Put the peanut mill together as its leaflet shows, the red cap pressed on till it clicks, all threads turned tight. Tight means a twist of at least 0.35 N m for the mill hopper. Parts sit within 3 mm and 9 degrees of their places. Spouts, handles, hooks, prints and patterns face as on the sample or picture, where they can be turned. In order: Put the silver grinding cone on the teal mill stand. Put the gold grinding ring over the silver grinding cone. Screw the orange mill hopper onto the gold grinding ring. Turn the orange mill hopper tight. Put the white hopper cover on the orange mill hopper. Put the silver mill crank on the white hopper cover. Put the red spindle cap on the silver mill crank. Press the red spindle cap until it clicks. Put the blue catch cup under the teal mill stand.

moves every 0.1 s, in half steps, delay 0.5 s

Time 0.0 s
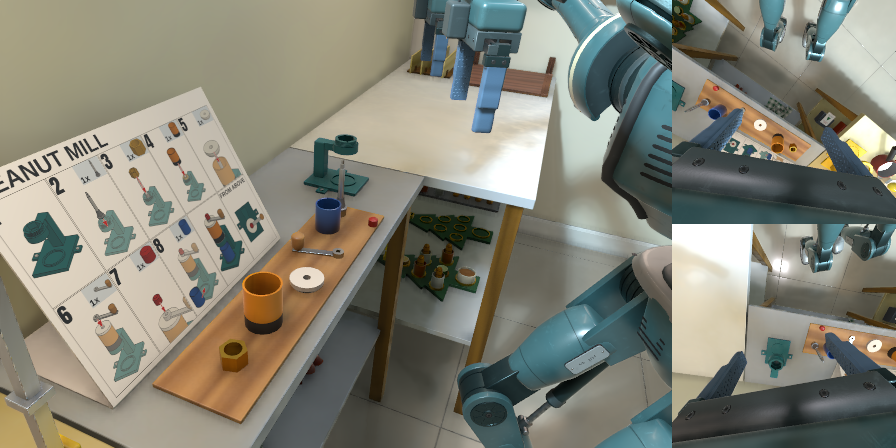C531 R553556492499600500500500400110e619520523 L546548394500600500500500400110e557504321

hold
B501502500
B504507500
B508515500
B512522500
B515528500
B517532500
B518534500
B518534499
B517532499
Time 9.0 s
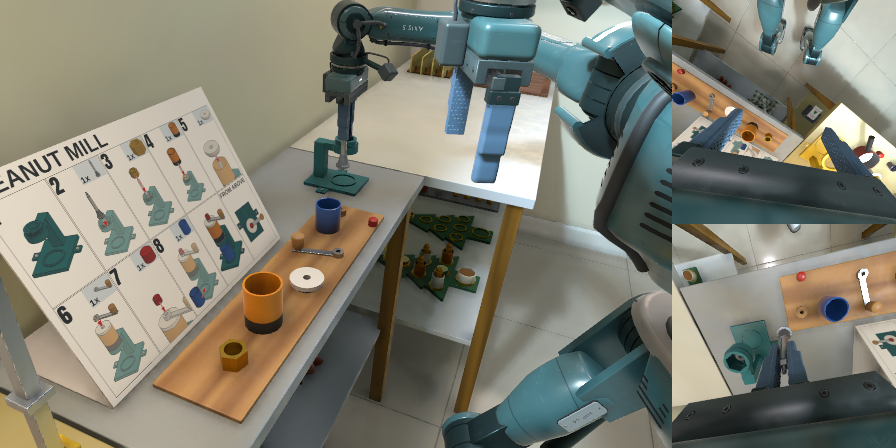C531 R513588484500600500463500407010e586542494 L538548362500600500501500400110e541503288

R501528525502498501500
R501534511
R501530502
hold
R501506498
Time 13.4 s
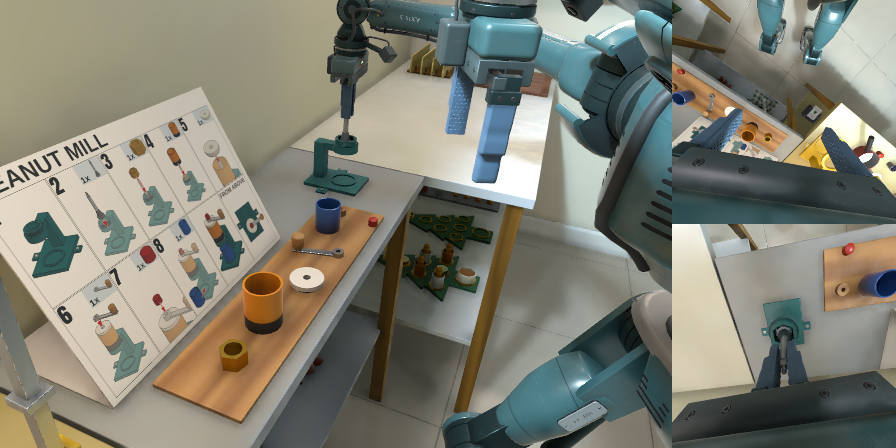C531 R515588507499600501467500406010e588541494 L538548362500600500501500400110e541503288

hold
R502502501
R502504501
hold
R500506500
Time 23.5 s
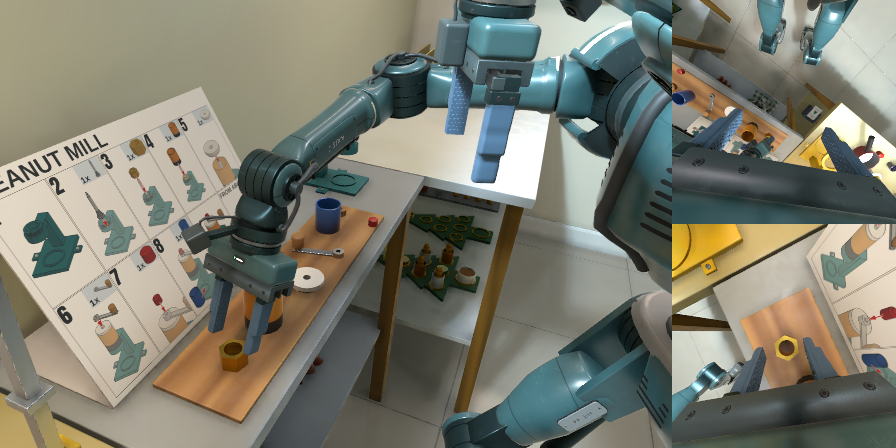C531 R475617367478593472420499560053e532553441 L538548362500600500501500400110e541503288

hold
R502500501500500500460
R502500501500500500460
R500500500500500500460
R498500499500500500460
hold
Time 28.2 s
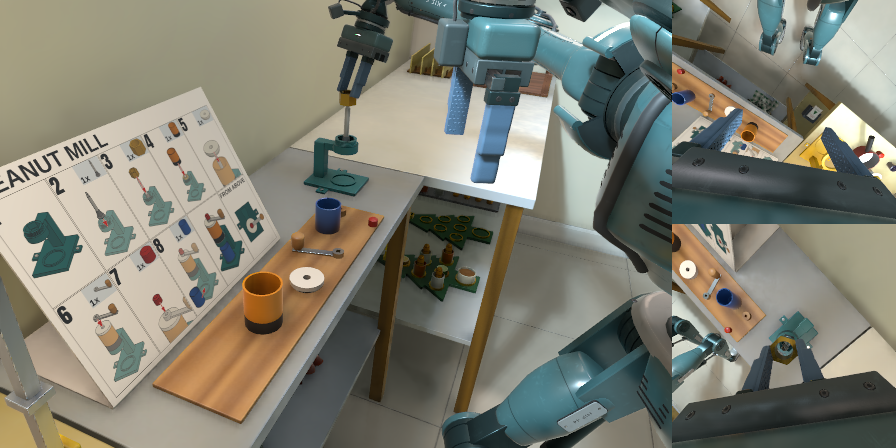C531 R514578508471593478440500580033e600543496 L538548362500600500501500400110e541503288

R500500500
hold
hold
hold
hold
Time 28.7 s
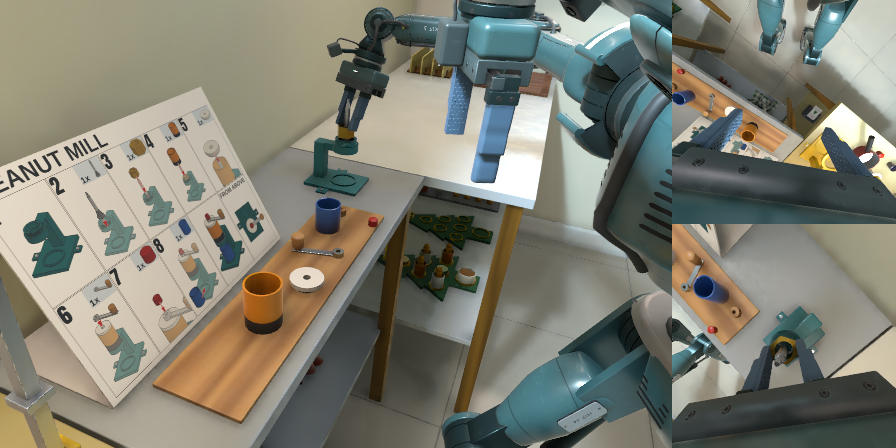C531 R514595508471593478440500580033e601544496 L538548362500600500501500400110e541503288

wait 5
R500502500
R502504499500502500500
R502508499500504500500
R502510501
R500510500
R500510500
R500510500
R500510500
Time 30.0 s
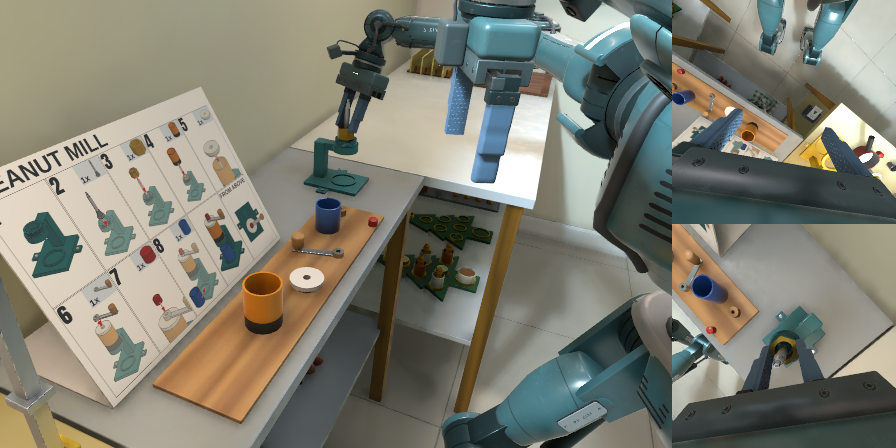C531 R514595507471593478441500581033e602544496 L538548362500600500501500400110e541503288

R500508500
R500508500
R500506500
R500504500
hold
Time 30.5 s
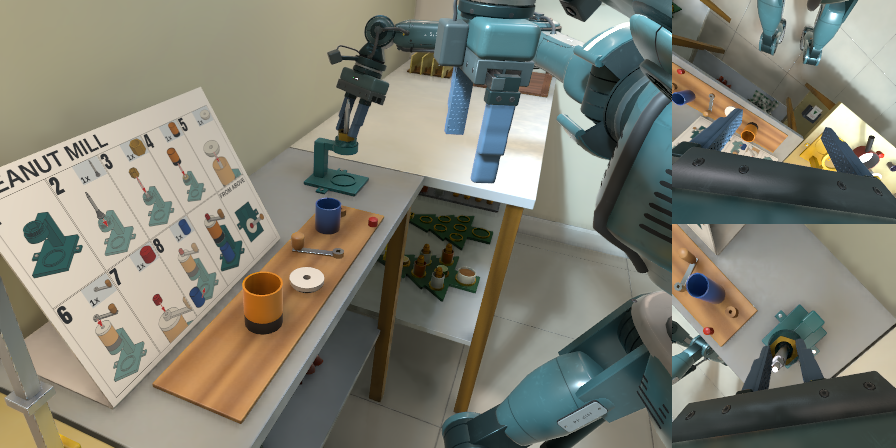C531 R514598507471593479442500581033e602544496 L538548362500600500501500400110e541503288

hold
R500502500501500498540
R500500500501500498540
R500498500500500500538
R500496500
R500486500
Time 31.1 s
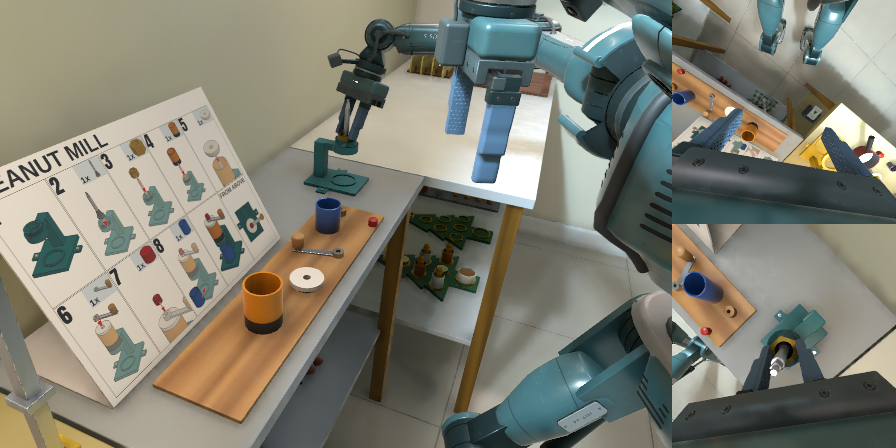C531 R514599507470593479442500581033e602544496 L538548362500600500501500400110e541503288

R501472498
R498454487502494499500
R494444471503488497500
R485448442504482495500
R478460417504480493500
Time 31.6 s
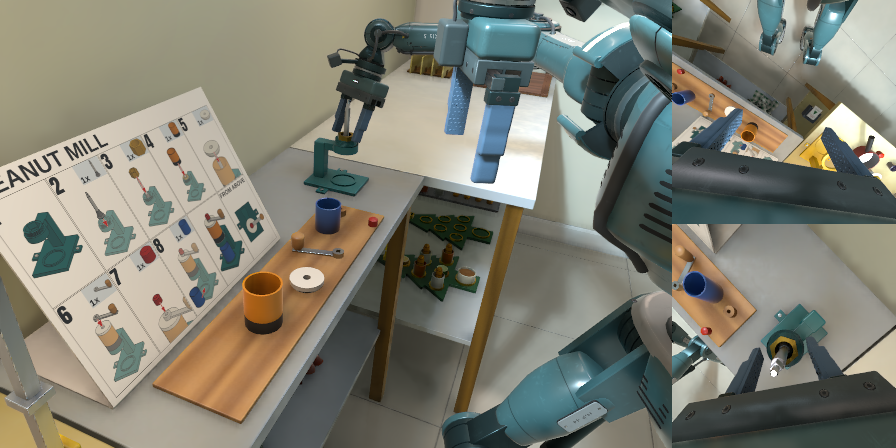C531 R514599507471593479442500581070e602544496 L538548362500600500501500400110e541503288

R474474401506478493500
R473484397506478493500
R474494395506478493500
R474500393506478493500
R472504392505478495500
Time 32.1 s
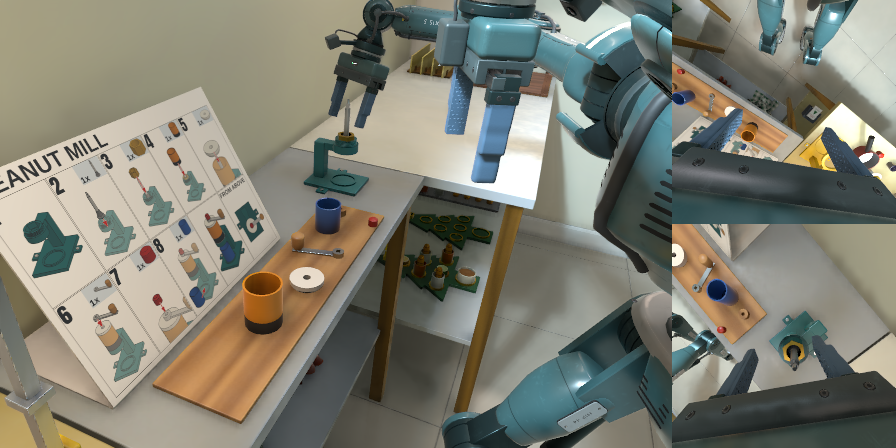C531 R513588501474594479436500577076e600544496 L538548362500600500501500400110e541503288

R472506392505478495500e437494480
R474510395505478495500e432490475
R474510395507478496500
R473512397507478496500
R472512394507478496500
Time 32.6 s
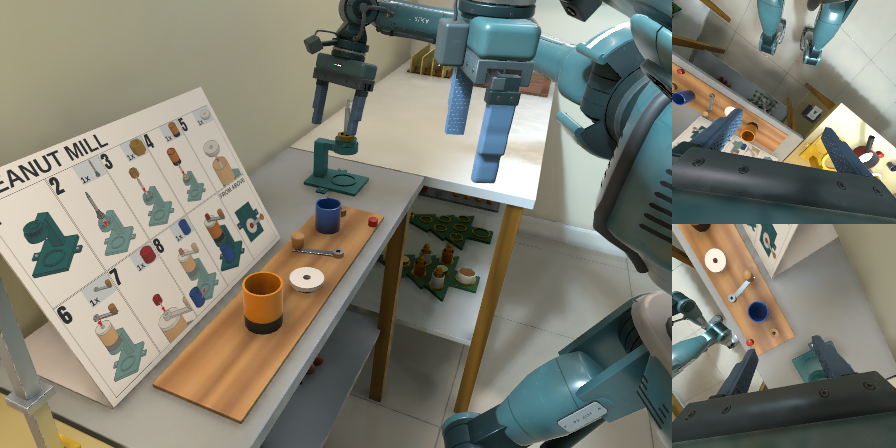C531 R506584474484597480422500562076e588543494 L538548362500600500501500400110e541503288

R472516394507478498500
R472516394507478498500
R473518399507478498500
R473518399507478498500e428492432
R473520399509478498500e430494424
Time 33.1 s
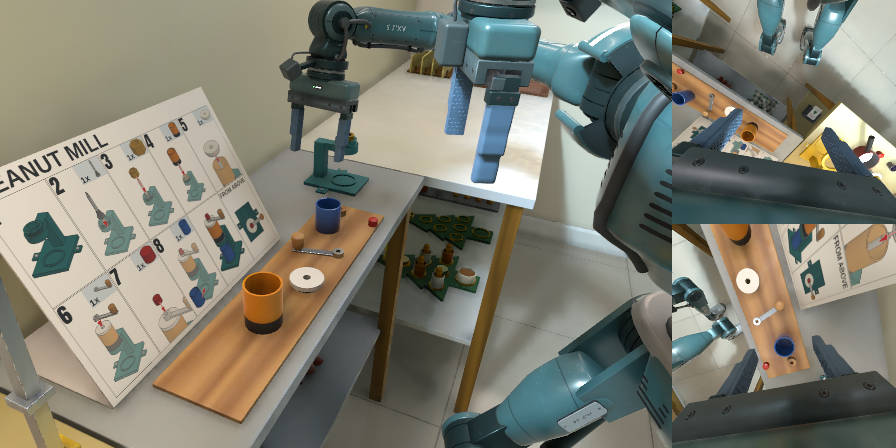C531 R499586447492598484411500546076e570542488 L538548362500600500501500400110e541503288

R473520397509478498500
R473526399508478500500
R474532403506480500500
R477540412506480500500
R481544428506482500500
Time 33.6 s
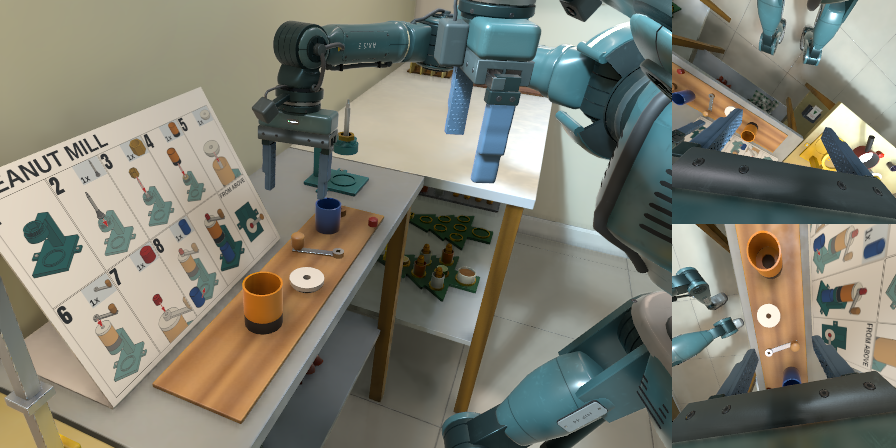C531 R491591420497599490404500527076e550542473 L538548362500600500501500400110e541503288

R488540455504488501500
R493534479502492501500
R497520495
hold
hold
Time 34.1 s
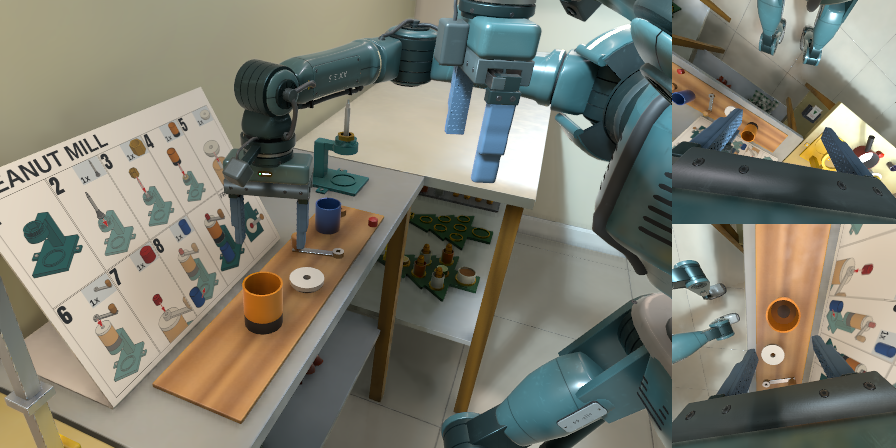C531 R484599394500600498400500508076e535544450 L538548362500600500501500400110e541504288

hold
hold
hold
hold
R500514500
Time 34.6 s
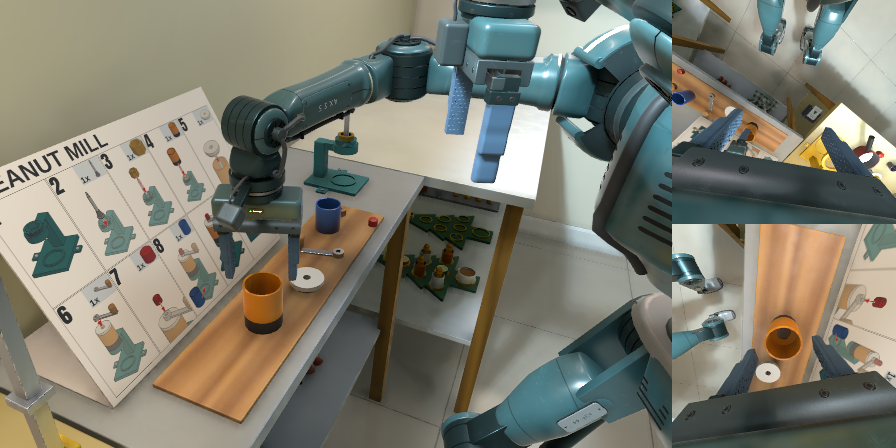C531 R482606387500600500400500501076e532547443 L538548362500600500501500400110e541504288

R502530501
R502544501
R499548502
R500546500
R500536500
R500520500
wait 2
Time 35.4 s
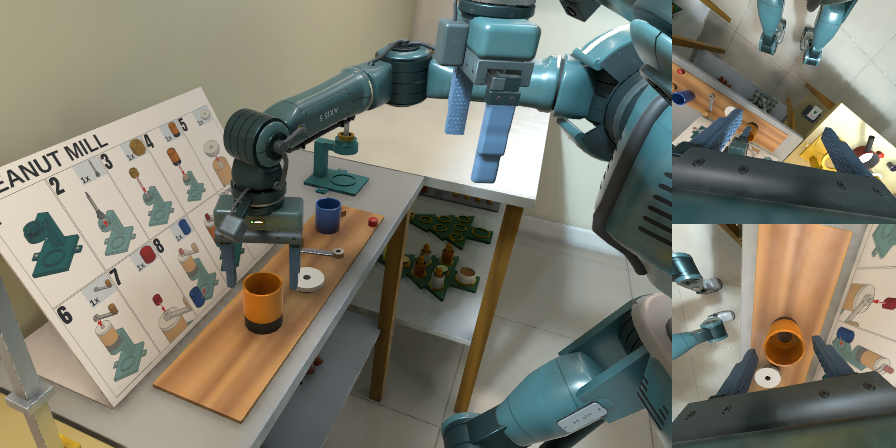C531 R482611388500600500400500501076e532550443 L538548362500600500501500400110e541504288

R500500500500500500460
R500500500500500500460
R500500500500500500460
R500500500500500500460
R500500500500500500460
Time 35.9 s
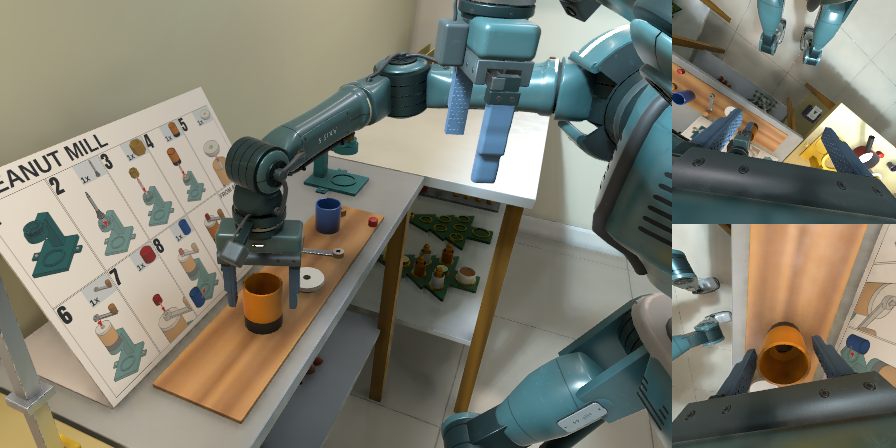C531 R482618388500600500400500501076e532553442 L538548362500600500501500400110e541504288

R500500500500500500490
R500498500500500500490
R499486502500498500490
R500472506500496500500
R506452523500490500500
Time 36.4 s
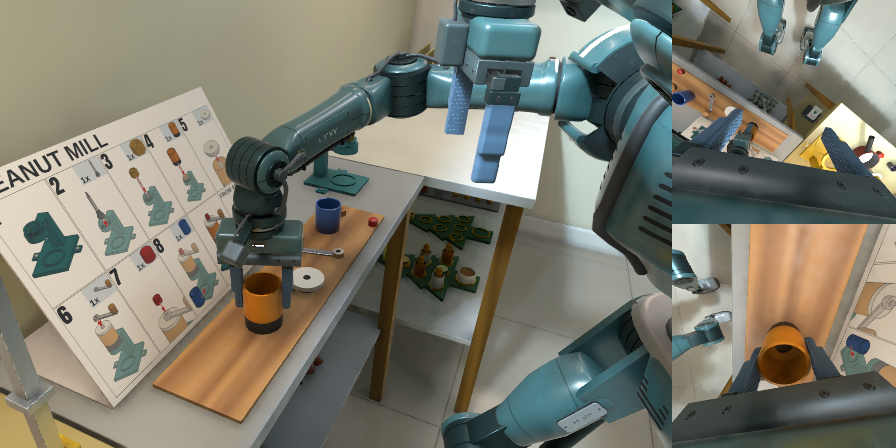C531 R482618388500600500400500501056e532553442 L538548362500600500501500400110e541504288

R513442543500482500500
R516436567500478500500
R520438583500474500500
R524442590501474498500
R525446594501474498500
R525450596501474498500
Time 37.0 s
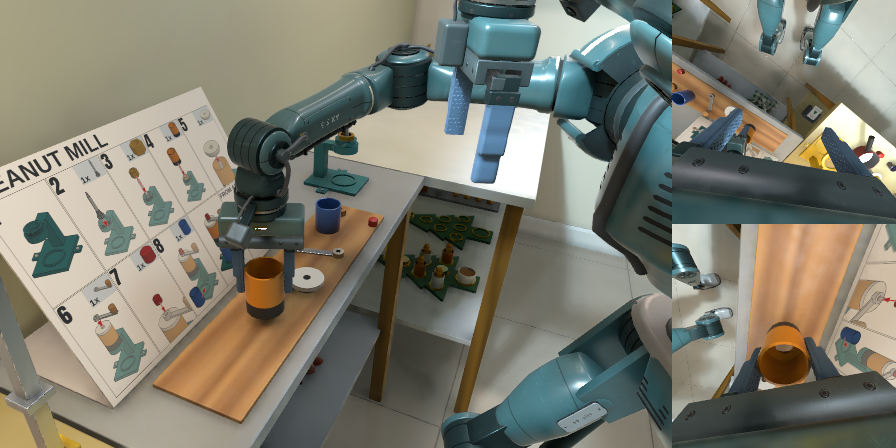C531 R483611391500600500400500496056e533551445 L538548362500600500501500400110e541504288

R524452598500472500500e552474565
R526456597500472500500
R526458599501474498500
R526458599501474498500
R525458601501474498500
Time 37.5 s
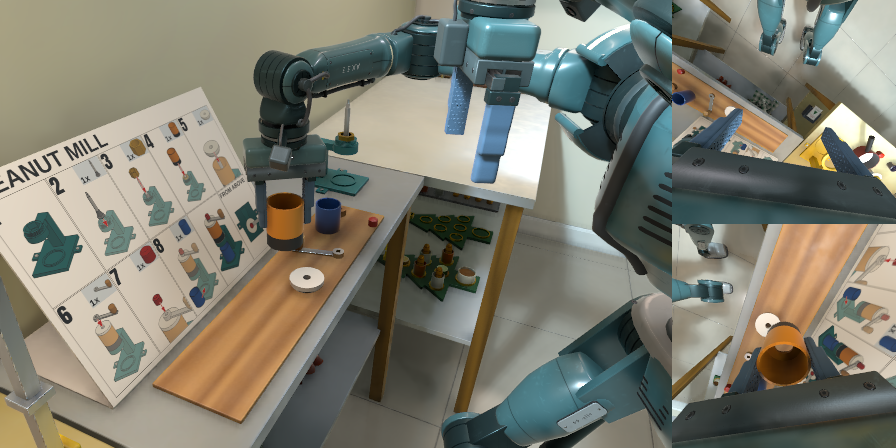C531 R489596413500600500404500473056e542543463 L538548362500600500501500400110e541504288

R525460601500472500500
R525462601500472500500
R525462601502474501500
R525460601502474501500
R527462601501472498500
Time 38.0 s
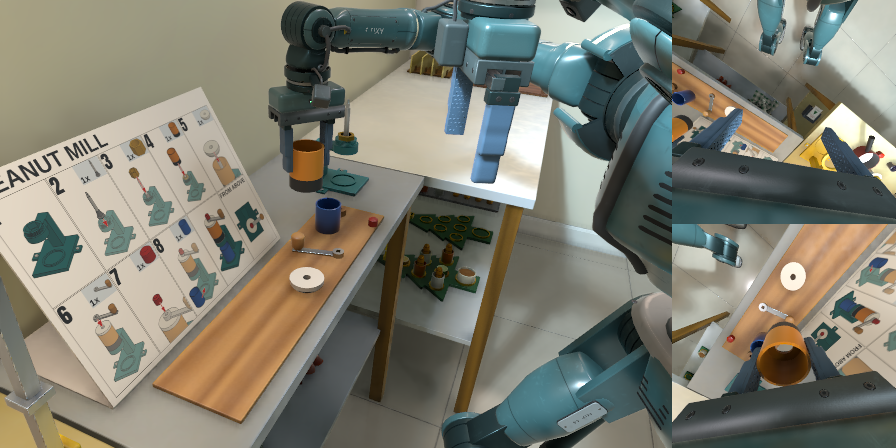C531 R496585439500600500413500450056e557539479 L538548362500600500501500400110e541503288

R527464603501472498500
R527468603500474500500e541490516
R527468603500474500500
R527470603502472501500
R525476603502472499500
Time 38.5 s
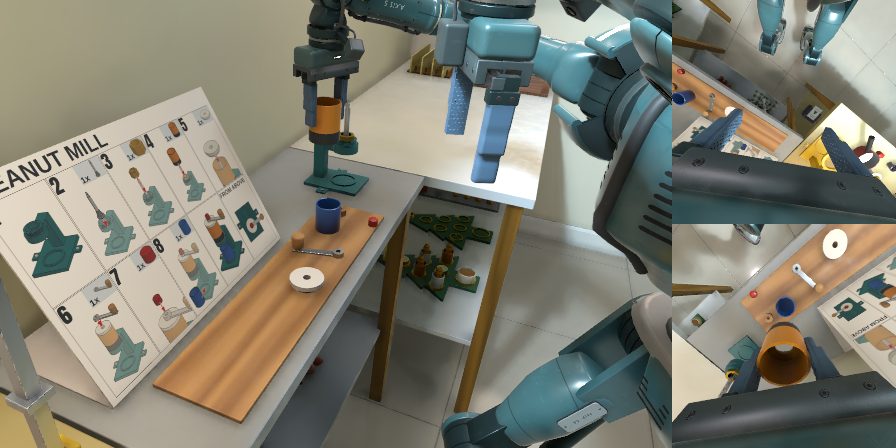C531 R503574465499600500428499430056e571538488 L538548362500600500501500400110e541503288

R523486594501476498500
R523500581500478500500
R516518554502484501500
R506536529502490501500
R501558511
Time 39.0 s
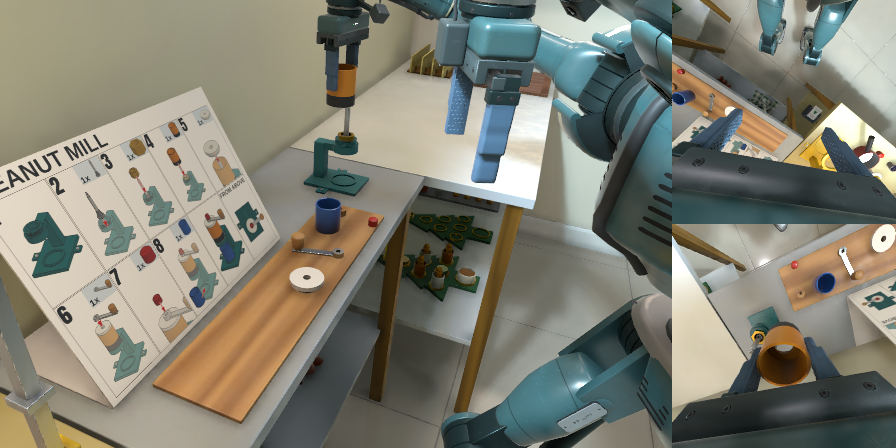C531 R511566492499600500447500415056e581537492 L538548362500600500501500400110e541504288

R501576502
R502582499
R501578498
R500560500
R500540500
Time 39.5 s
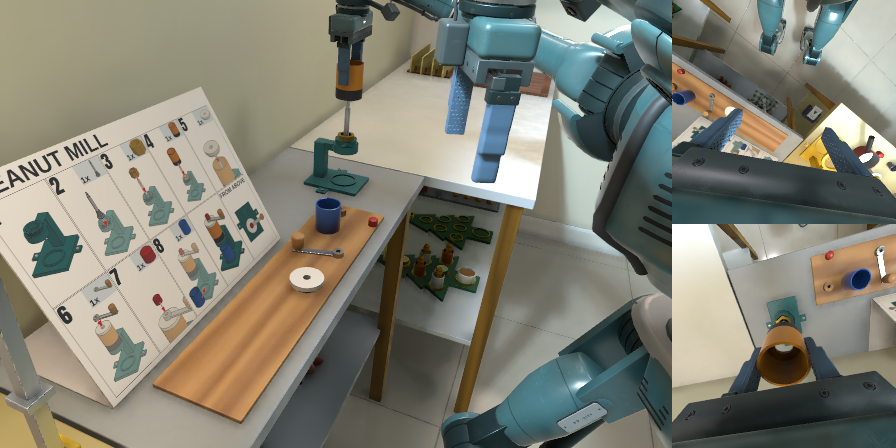C531 R515572508500600500461500408056e585539493 L538548362500600500501500400110e541504288

R500518500
hold
hold
hold
hold
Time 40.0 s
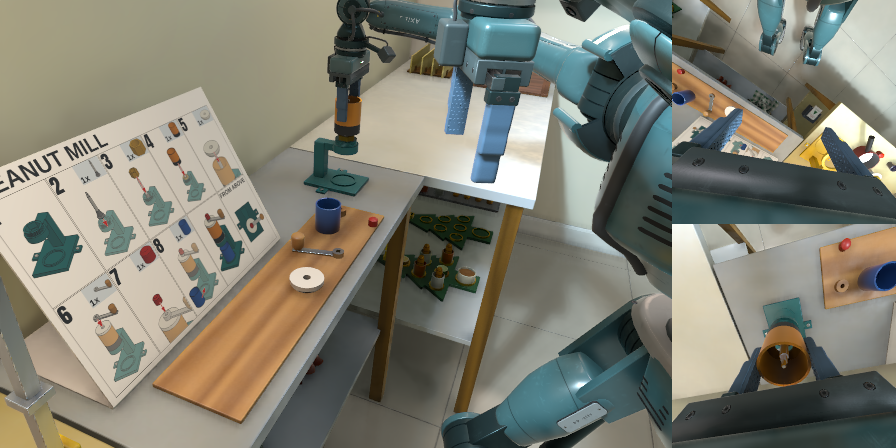C531 R515590508500600500460500408056e588543494 L538548362500600500501500400110e541504288

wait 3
R500502500
R498506499
R498510499
R500510500
R500510500
R500510500
R500510500
R500510500
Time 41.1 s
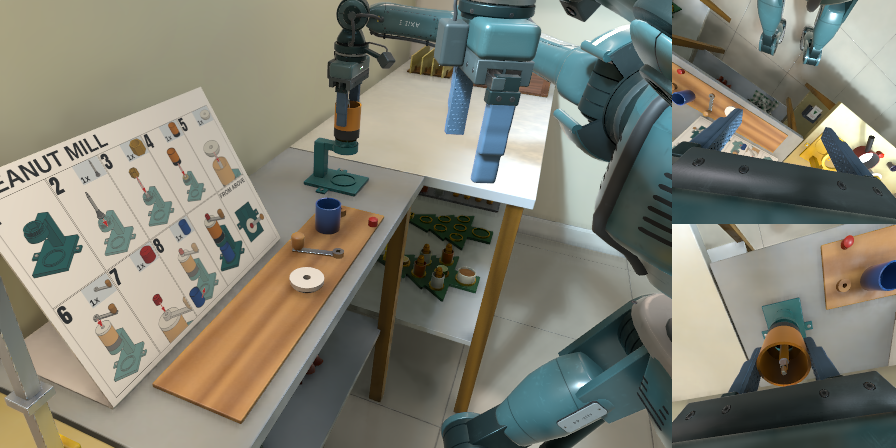C531 R515591508500600500460500408056e588543494 L538548362500600500501500400110e541504288

R500508500
hold
hold
R500508500500512500500
R500506500500534500500
